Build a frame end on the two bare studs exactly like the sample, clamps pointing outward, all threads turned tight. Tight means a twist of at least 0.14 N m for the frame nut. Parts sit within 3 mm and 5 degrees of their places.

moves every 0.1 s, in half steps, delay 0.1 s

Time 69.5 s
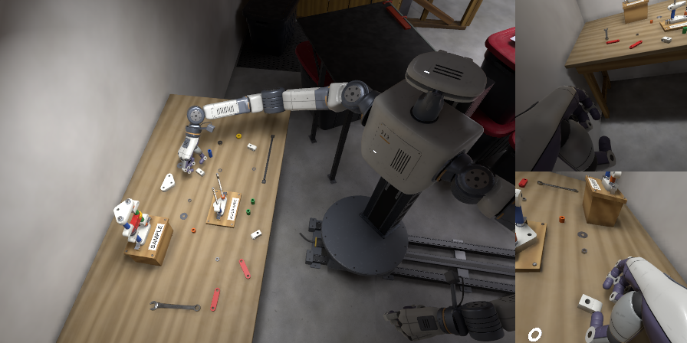C556 R425786443522594475436495423021t517521606i517571608m506544574r490540566l478539559e507742496 L588756297489594533597503523016t518474607i517432608m506456574r490460566l479461559e696706306

R504528498t500502500
R502516498
Ri500498499
Ri500499500
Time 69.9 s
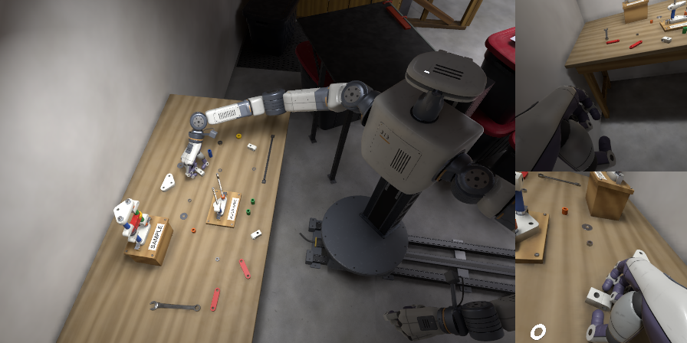C556 R426791443522594475436495423018t516523606i517570608m506544574r490540566l478539559e507743496 L588756297489594533597503523016t518474607i517432608m506456574r490460566l479461559e696706306

Ri500501500
Ri500501500
hold
Rt501505500i500495500
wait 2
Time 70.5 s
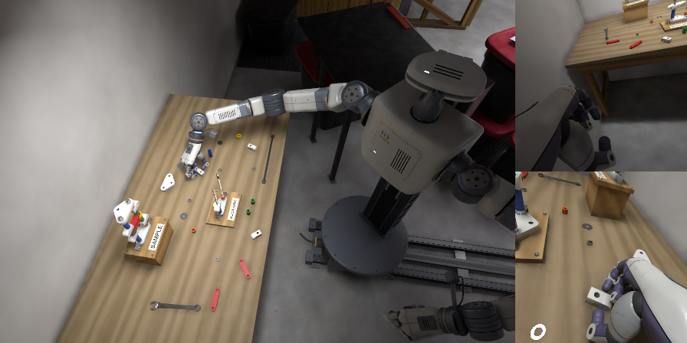C556 R426791443522594475436495423013t517527606i517566608m506544574r490540566l478539559e507743496 L588756297489594533597503523016t518474607i517432608m506456574r490460566l479461559e696706306

Ri501495500
Rt500501500i500495500
Rt500497500i501495500
Ri501495500
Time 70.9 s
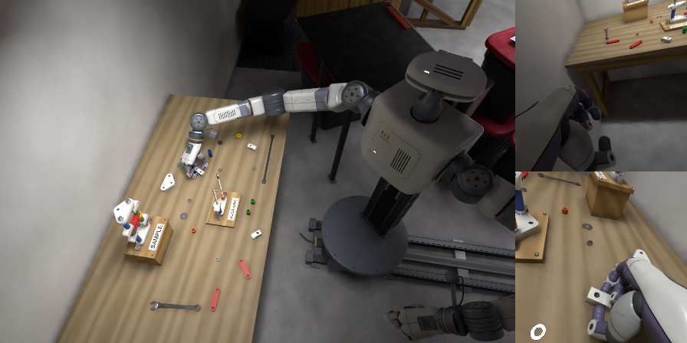C556 R426791443522594475436495423009t517529606i518561608m506544574r490540566l478539559e507743496 L588756297489594533597503523016t518474607i517432608m506456574r490460566l479461559e696706306

Ri501495500
Ri500495500
Ri500495500
Ri500499500
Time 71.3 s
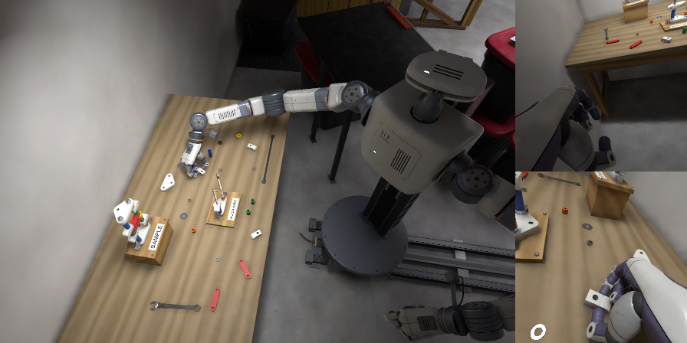C556 R426791443522594475436495423010t517525606i519557608m506544574r490540566l478539559e507743496 L588756297489594533597503523016t518474607i517432608m506456574r490460566l479461559e696706306

Rt500504499i501498498m500500499r500500499
Rt500507498i501495496m500500497r500500497l501500497
Rt500508497i501493495
R500496500m500500497r500500497
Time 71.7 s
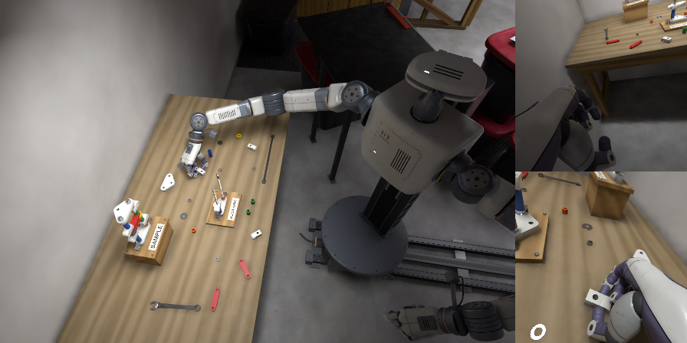C556 R426791443522594475436495423007t517528606i519557608m506544572r490540564l479539558e507743496 L588756297489594533597503523016t518474607i517432608m506456574r490460566l479461559e696706306

R500488500t500505497m500500497r500500497l501500498
R500470498500504500500m500500497l500500498
R502448496500508500500m500500497r500500497l500500498
R510430488500518500500m500500497r500500497l500500498
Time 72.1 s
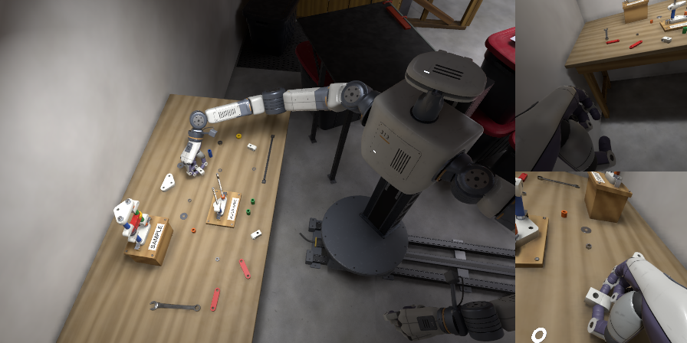C556 R426785442522594475434495425006t518530607i518559608m506544568r490540561l479539555e507741499 L588756297489594533597503523016t518474607i517432608m506456574r490460566l479461559e696706306

R524424474500528500500
R533422461500536500500m500500497r500501498l500501498
R539426457500538500500
R539428455498538500500
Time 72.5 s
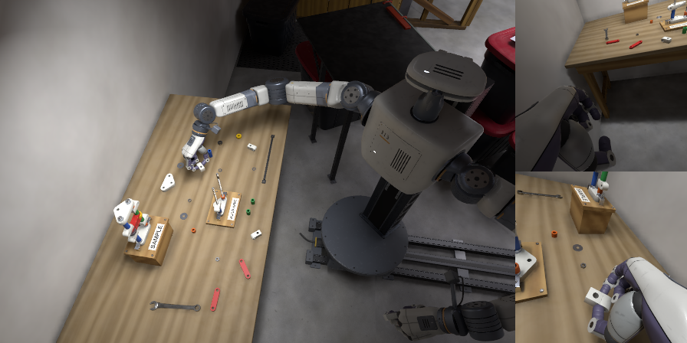C556 R432770436515595471419495441006t518530607i518559608m506544565r491541558l479540552e511736509 L588756297489594533597503523016t518474607i517432608m506456574r490460566l479461559e696706306

R539434455498538500500m500501498r499501498l500501499
R539432455498540500500
R539434455500538498500
R539432453500538498500t499504496r500502499l500501499
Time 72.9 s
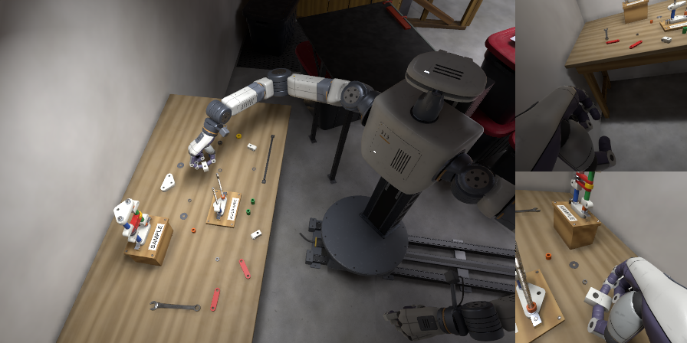C556 R439756427506595468407494464007t518530607i518559608m506545563r490541556l478541551e512731513 L588756297489594533597503523016t518474607i517432608m506456574r490460566l479461559e696706306

R537432453498540498500
R537434455498540500500
R537436457500540498500
R539438457500538498500
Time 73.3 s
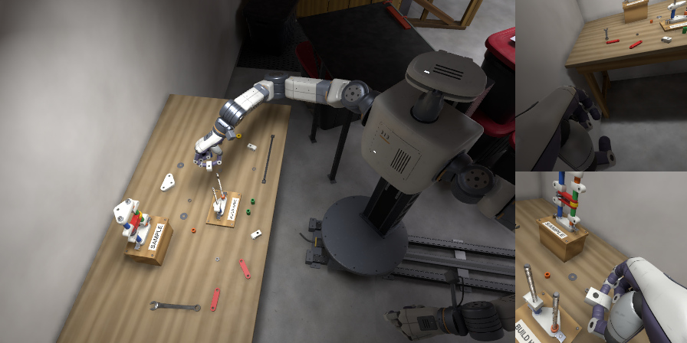C556 R446745419499594467401494487007t518530607i518559608m506545563r490543556l478542551e509731508 L588756297489594533597503523016t518474607i517432608m506456574r490460566l479461559e696706306

R537444457500536500500e465494435
R531462463500530500500
R525480470500526500500
R516498480500518498500
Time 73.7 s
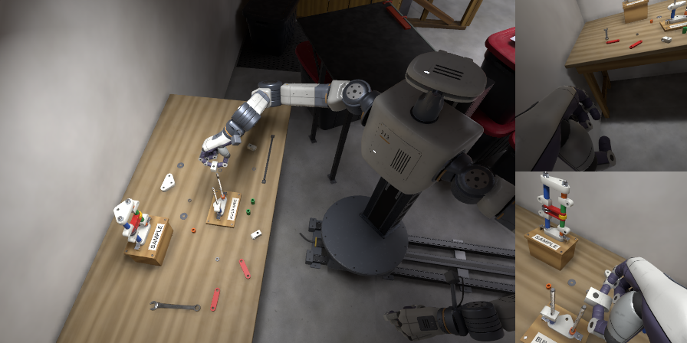C556 R452735411491594468401494511007t518530607i518559608m506545563r490543556l478542551e502731496 L588756297489594533597503523016t518474607i517432608m506456574r490460566l479461559e696706306

R510510488
R504512496
R500508500500500500500t498503496
hold
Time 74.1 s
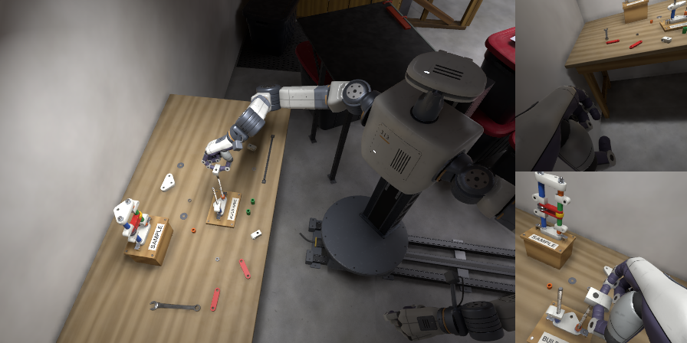C556 R454736409490594468402495517007t518530607i518559608m506545563r490543556l478542551e501732492 L588756297489594533597503523016t518474607i517432608m506456574r490460566l479461559e696706306

hold
hold
R500502502
R500504504500498500500
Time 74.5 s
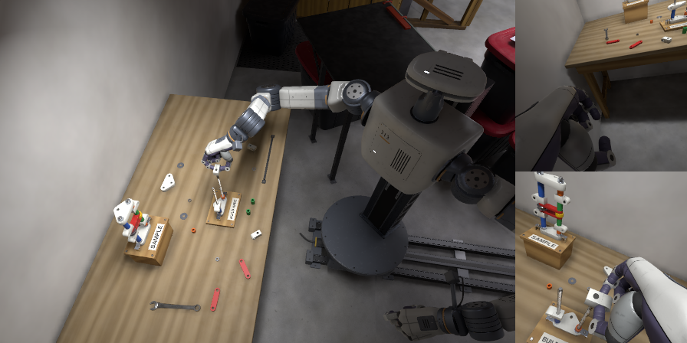C556 R454736409489594468402495517007t517530606i518559608m506545563r490543556l478542551e501732492 L588756297489594533597503523016t518474607i517432608m506456574r490460566l479461559e696706306

R500506504498496500500
R500508502
R500508502
R500508500
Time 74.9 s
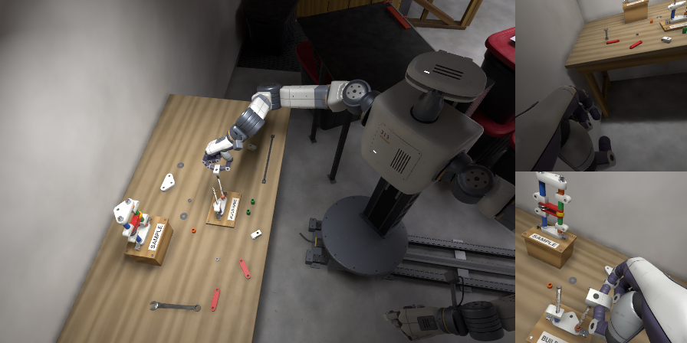C556 R454738410490594467401495516007t517530606i518559608m506545563r490543556l478542551e502733493 L588756297489594533597503523016t518474607i517432608m506456574r490460566l479461559e696706306

R498508500
R500508500
R500508500
R500508500
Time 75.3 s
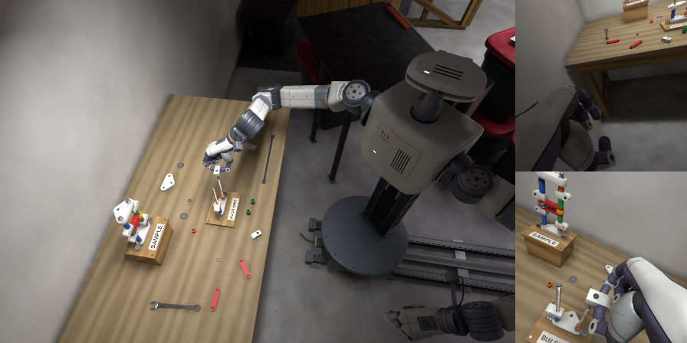C556 R454739410490594467401495516007t517530606i518559608m506545563r490543556l478542551e502733494 L588756297489594533597503523016t518474607i517432608m506456574r490460566l479461559e696706306

R500508500
hold
hold
hold
R500512500
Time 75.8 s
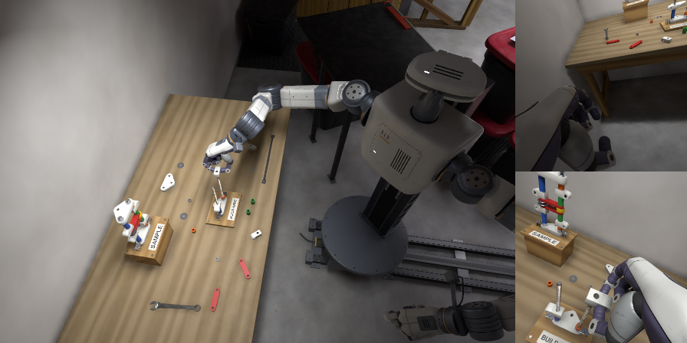C556 R454740410490594467401495516007t517530606i518559608m506545563r490543556l478542551e502734494 L588756297489594533597503523016t518474607i517432608m506456574r490460566l479461559e696706306

R500528500
R500550500500502500500
R500566502
R500586502500502500500
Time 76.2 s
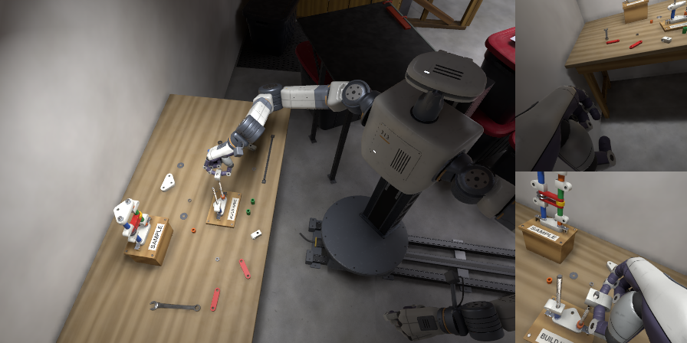C556 R454747410490594467401495516007t517530606i518559608m506545563r490543556l478542551e504735495 L588756297489594533597503523016t518474607i517432608m506456574r490460566l479461559e696706306

R502598500
R500602500e520526518
R500596502e518522514
R500580502e514520510
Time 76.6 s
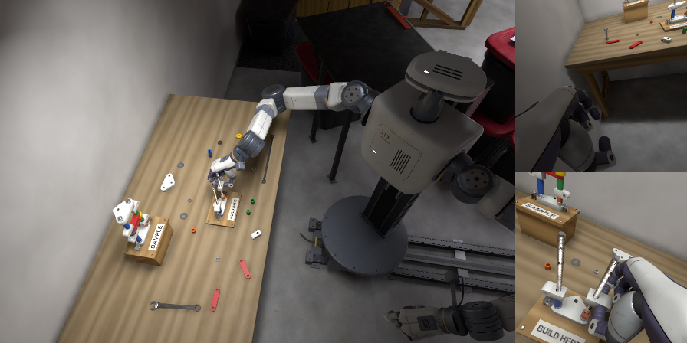C556 R454768410490594467402495517007t517530606i518559608m506545563r490543556l478542551e508742500 L588756297489594533597503523016t518474607i517432608m506456574r490460566l479461559e696706306

R502560500
R500538500
R500518500
hold
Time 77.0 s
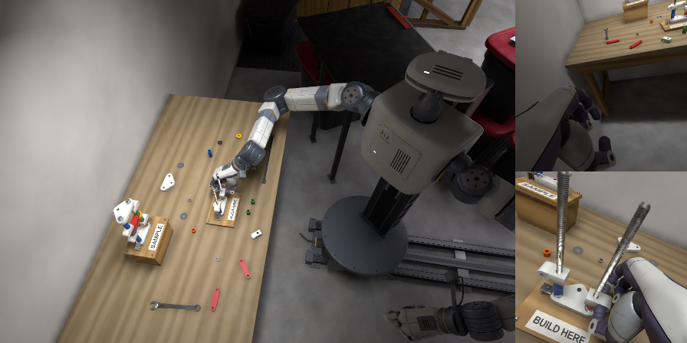C556 R454777410490594467402495517007t517530606i518559608m506545563r490543556l478542551e510745500 L588756297489594533597503523016t518474607i517432608m506456574r490460566l479461559e696706306

hold
R500500500
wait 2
Rt499502499i501495498
Rt500501500i500499500
Rt500498500i500502500
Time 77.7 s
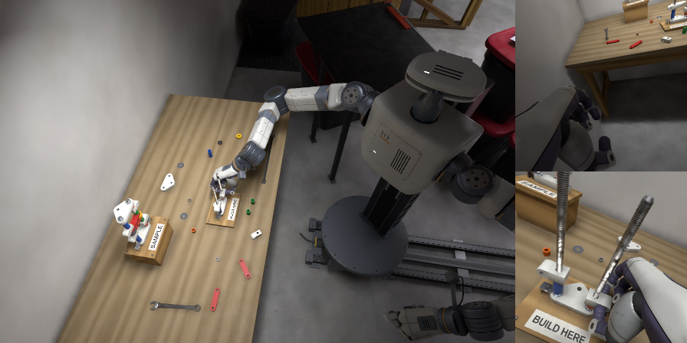C556 R454778410490594467402495517007t517530606i518559609m506545563r490543556l478542551e510745500 L588756297489594533597503523016t518474607i517432608m506456574r490460566l479461559e696706306

Rt500495500i500504500
Rt500492500i499511499m500499503r500499502l500499501
Rt500493500m500499507r500496503l501497503
Rt500499500m500498507r500499505l500499504
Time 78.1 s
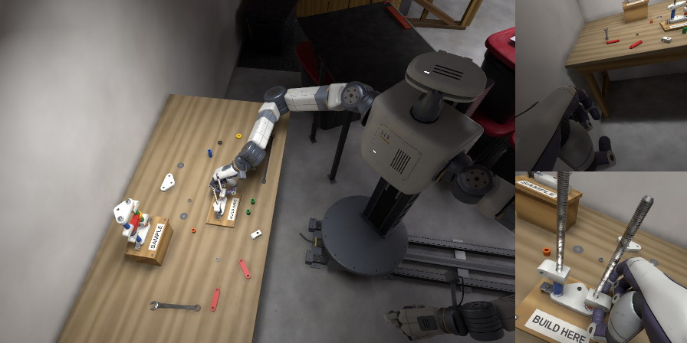C556 R454778410490594467402495517019t517522606i517568608m506544566r490542557l478541552e510745500 L588756297489594533597503523016t518474607i517432608m506456574r490460566l479461559e696706306

Ri499502500m500499507r500499504l500499503
Rm500500505r500502505l501499506
Ri500499500r500499505
Rr500499504
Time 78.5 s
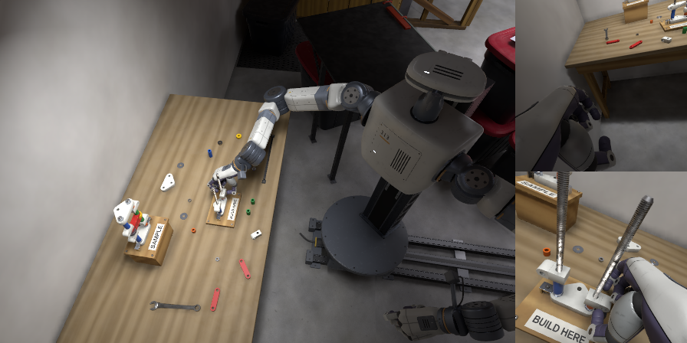C556 R454778410490594467402495517018t517524606i517570608m506543573r490541562l479539557e510745500 L588756297489594533597503523016t518474607i517432608m506456574r490460566l479461559e696706306

Rm500500501
R500496502r500500501
R502488508
R506478516
R512466528500496500500
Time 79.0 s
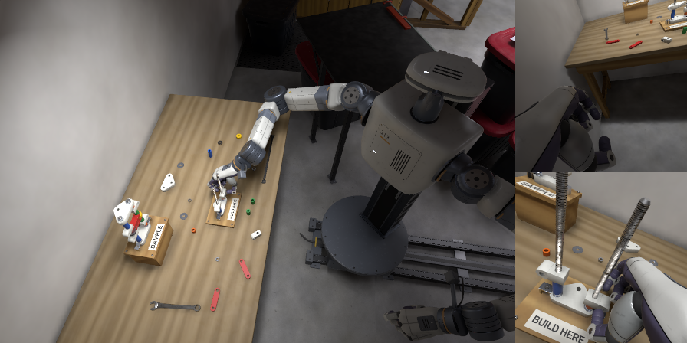C556 R454776411490594467402495517017t517524606i517570608m506543574r490540566l479539559e510744502 L588756297489594533597503523016t518474607i517432608m506456574r490460566l479461559e696706306

R527466530498488500500
R542472521498476500500
R554484505498468500500
R556490495498464500500
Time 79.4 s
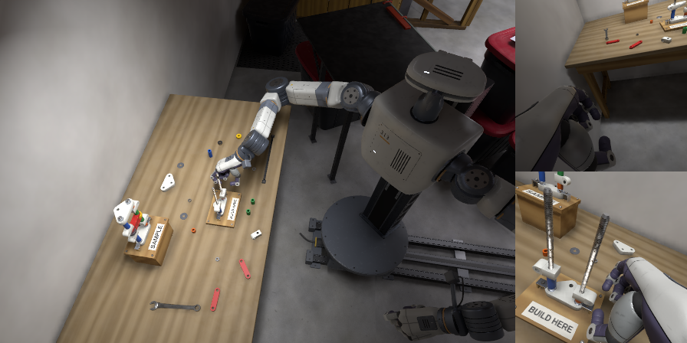C556 R460770415493594466400495506017t517524606i517570608m506543574r490540566l479539559e513737511 L588756298489594533597503523016t518474607i517432608m506456574r490460566l479461559e696706306

R554496491498464498500
R554498491498466498500
R554502489498466500500
R552508487498468500500
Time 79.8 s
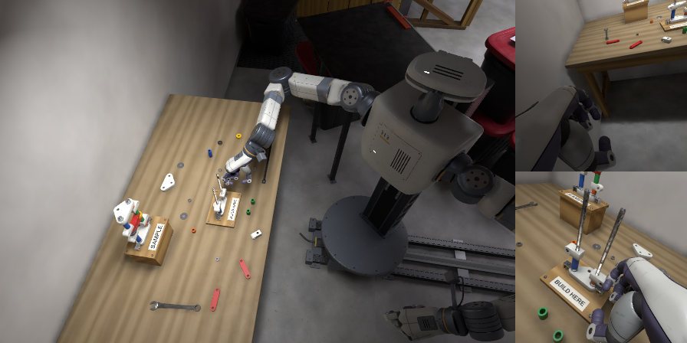C556 R472769414502593464402495482017t517524606i517570608m506543574r490540566l479539559e516732518 L588756297489594533597503523016t518474607i517432608m506456574r490460566l479461559e696706306

R544522485498474500500
R532534483498482498500
R518536488498490498500
R508526492
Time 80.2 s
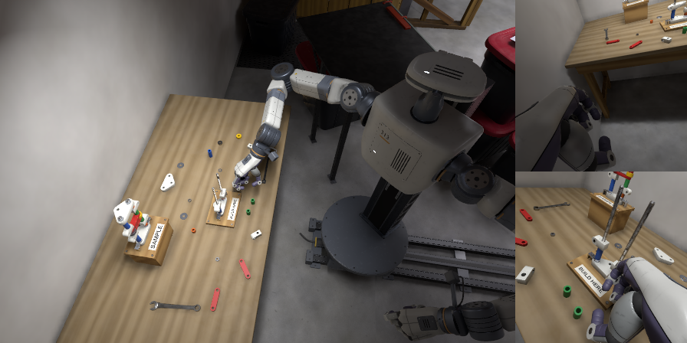C556 R480773411507593464406495467017t517524606i517570608m506543574r490540566l479539559e517732519 L588756297489594533597503523016t518474607i517432608m506456574r490460566l479461559e696706306

R504514496
R502506498
hold
hold
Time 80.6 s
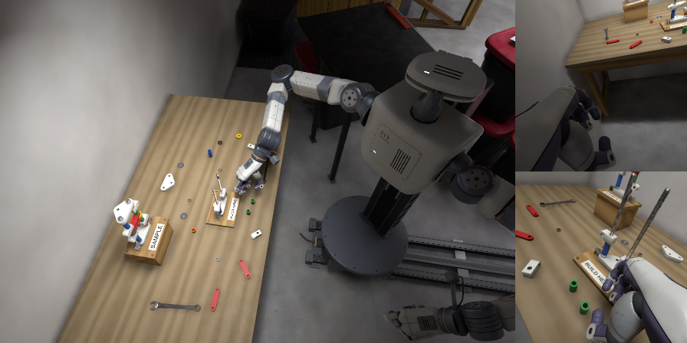C556 R481777410509593463406495465017t517524606i517570608m506543574r490540566l479539559e517734518 L588756297489594533597503523016t518474607i517432608m506456574r490460566l479461559e696706306

R498500500
R500502498
R502510492
R506520486
R506536482e498524484
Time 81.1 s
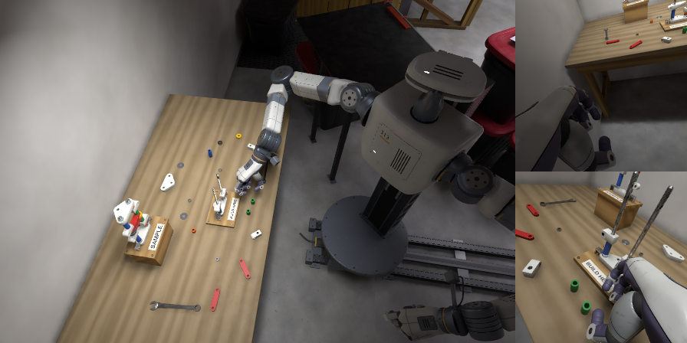C556 R481779409509593463406495465017t517524606i517570608m506543574r490540566l479539559e517736517 L588756297489594533597503523016t518474607i517432608m506456574r490460566l479461559e696706306

R508548480e498528480
R506552484e502530484
R504546490
R500530498
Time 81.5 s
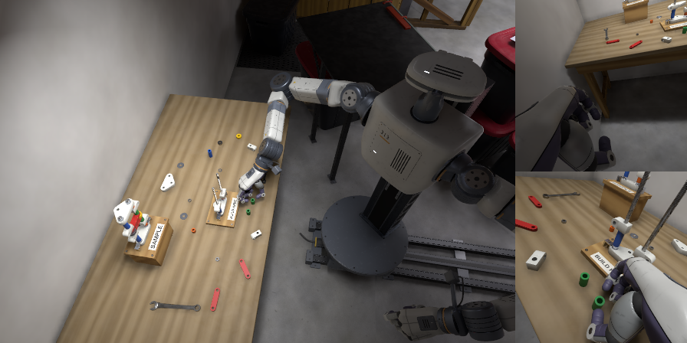C556 R482788405509593463406495465017t517524606i517570608m506543574r490540566l479539559e517741514 L588756297489594533597503523016t518474607i517432608m506456574r490460566l479461559e696706306

R500516500
hold
hold
hold
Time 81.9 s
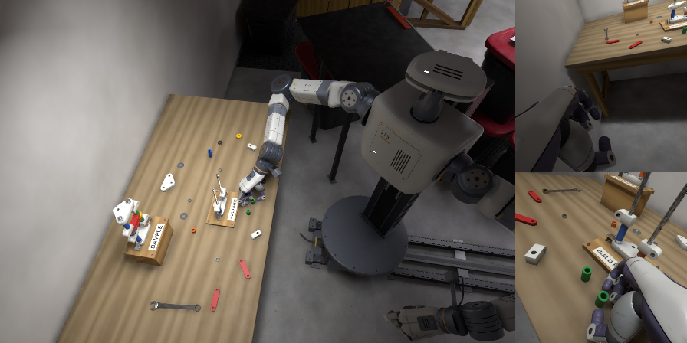C556 R482790405509593463406495466017t517524606i517570608m506543574r490540566l479539559e518742514 L588756297489594533597503523016t518474607i517432608m506456574r490460566l479461559e696706306

R500500500t501505500i501495500
hold
Ri501495500
Rt500502500i500495500
Ri500495500
